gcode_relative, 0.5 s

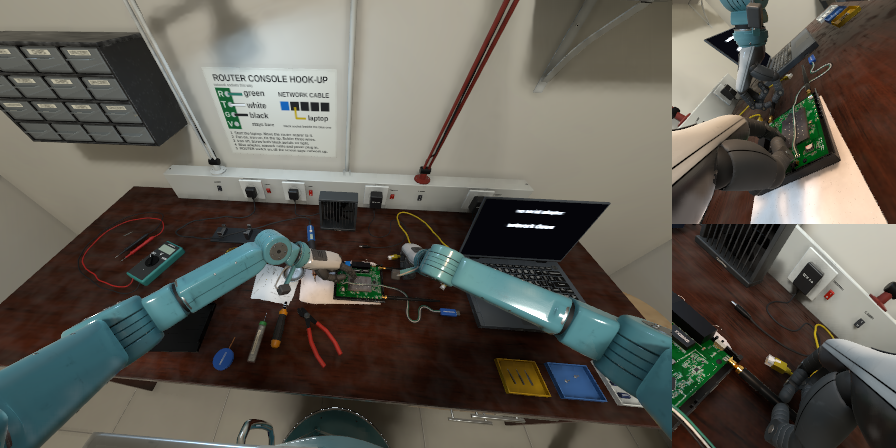R 528 -176 756, 0 4 -100, 100 -1 0, 0, tips 18 36 106, 19 54 108, 6 42 63. L 483 35 764, 5 -14 -99, -32 94 -15, 0, tips 33 -78 95, 28 -110 121, 5 -40 64. Base. Head 3 47. Camera 155 5 1343, 69 4 -73, 6 -100 0

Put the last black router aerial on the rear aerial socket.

T1 G91 G1 X-0.3 Y1.1 Z-0.9
